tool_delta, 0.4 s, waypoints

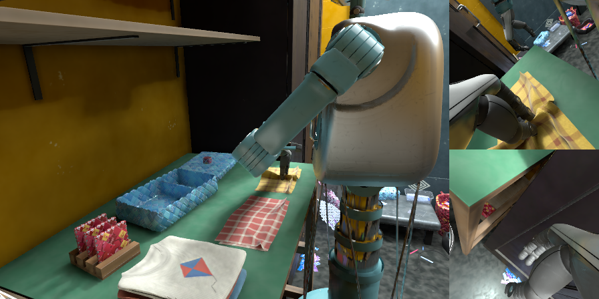R 437 487 1305, 32 94 -13, -87 34 36, 42, tips 15 18 124, 21 75 126, 4 75 125. L 202 443 1067, 0 100 0, -39 0 -92, 0, tips 14 -34 125, 21 -47 125, 4 -49 125. Base. Camera 1258, -1 30 96, 100 5 0

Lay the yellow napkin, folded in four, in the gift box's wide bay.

R500500500t500500500m500500500 L500501489500500500500t502486496i499505498m500505499 B500500500
